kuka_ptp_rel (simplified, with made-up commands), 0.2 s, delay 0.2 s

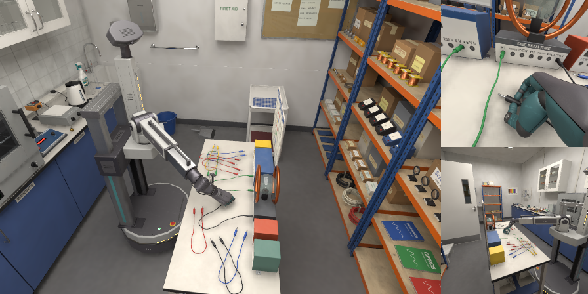R joints 46 82 178 41 -62 -29, 634 -410 -6, 15 45 -88, 93 -36 -3, 0, tips 20 36 102, 19 59 102, 6 36 86, -9 31 78, -18 32 70. Torso joints 611. Base. Camera 644 -1469 1152, -4 81 -59, 100 6 1

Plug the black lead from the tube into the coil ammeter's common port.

SET_thumb({thumb_x 0.4, thumb_y 1.1, thumb_z -0.6})
SET_middle({middle_x 0.1, middle_y -1.5, middle_z -3.3})
SET_ring({ring_x 0.1, ring_y -0.7, ring_z -2.9})
SET_little({little_x 0.2, little_y 0.0, little_z -2.7})
